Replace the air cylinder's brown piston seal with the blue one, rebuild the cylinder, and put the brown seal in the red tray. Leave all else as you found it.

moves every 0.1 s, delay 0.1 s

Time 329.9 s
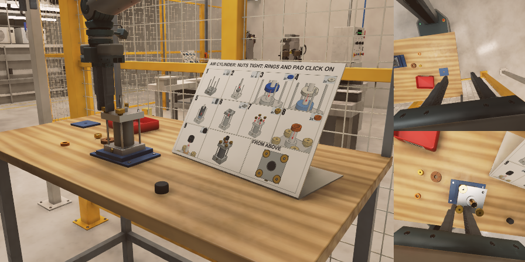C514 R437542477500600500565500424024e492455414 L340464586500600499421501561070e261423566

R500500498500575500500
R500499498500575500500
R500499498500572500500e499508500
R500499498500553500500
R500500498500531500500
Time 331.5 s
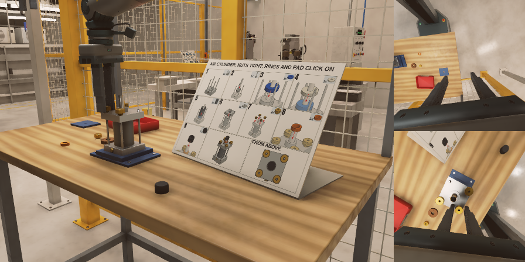C514 R437542476500600499465499407031e492458414 L340464586500600499421501561070e261423566

R493475514501477500500
R487479528500460500500e493484535
R481491540500448500500e488490549
R478501547500442500500e484495555
R477511548500440500500
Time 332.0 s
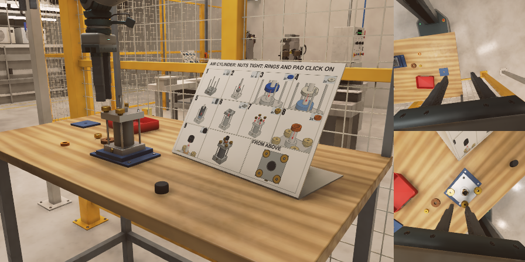C514 R434535485500600500505500400036e489453425 L340464586500600499421500561070e261424566

R478517547500439500500
R478523545500439500500
R479526543501439500500
R480530542501439500500e477514544
R481532541501439501500
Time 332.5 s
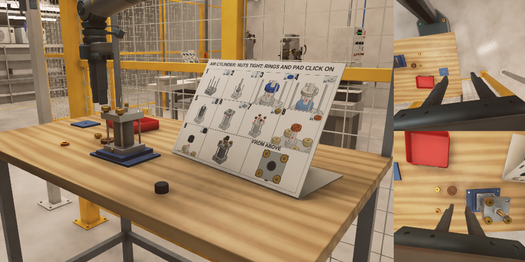C514 R425543503500600499576499435036e481458445 L340464586500600499421500561070e261424566

R482535539501439501500
R483537537501439501500
R484540535501439500500
R485541532501439500500
R487538528502439500500e476518527
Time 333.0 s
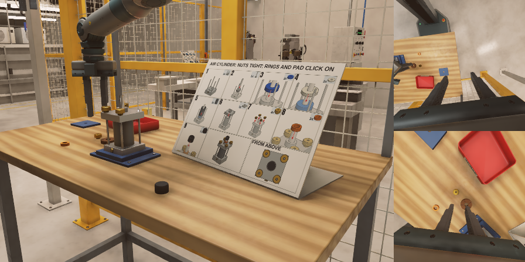C514 R417559520500600499598500520036e471465460 L340465586500600499421501561070e261423566

R490533521501442501500
R494521513501457501500
R497511506501475500500
hold
hold
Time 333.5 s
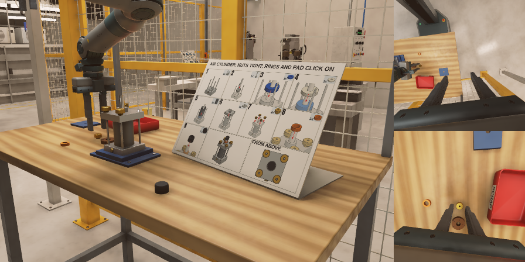C514 R415568526500600499574501567036e466469465 L340465586500600499421501561070e261423566

hold
hold
R500507498
R500514498
R500519498
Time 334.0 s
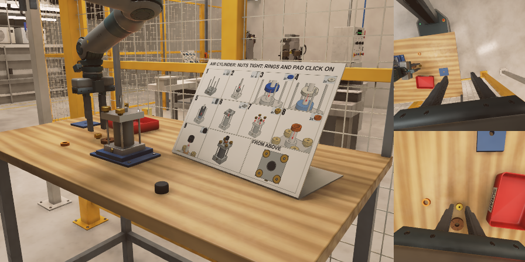C514 R415570526500600500574500568036e465470465 L340464586500600499421501561070e261423566

R501517498
R501511499
R500506498
hold
hold
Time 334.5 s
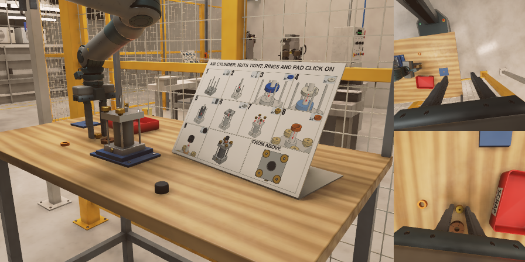C514 R415574526500600500574500568036e465473465 L340464586500600499421501561070e261423566

hold
R500499499500500500464
hold
hold
hold
